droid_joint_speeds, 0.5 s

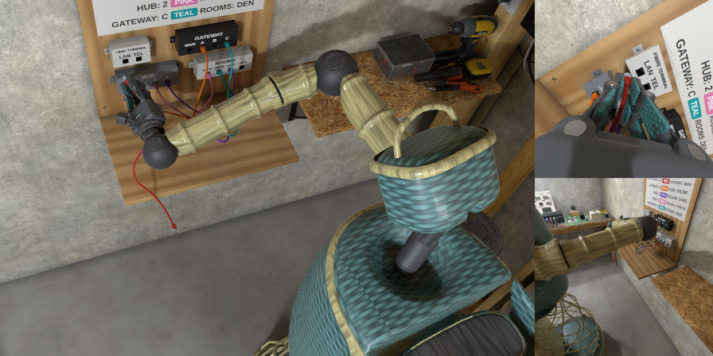R joints 93 3 72 94 5 93 61, 856 234 1110, 100 -6 -2, -3 -68 73, 12. Torso joints 693. Base. Camera -175 522 2260, 45 -35 -82, -46 -88 12

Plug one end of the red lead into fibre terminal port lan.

[0.48, -0.17, -0.47, 0.04, 0.38, -0.14, -1.27, 1.00, 0.000, 0.000, 0.000, 0.000]
